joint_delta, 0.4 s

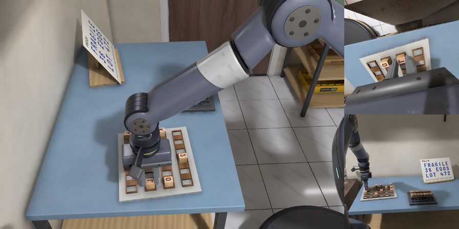R joints -19 67 57 0 57 85, 609 192 37, -1 -1 -100, 91 41 -2, 21. Torso joints 549. Camera 406 643 698, 22 -71 -67, -96 -29 -1

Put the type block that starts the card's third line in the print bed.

R510464515501521490490
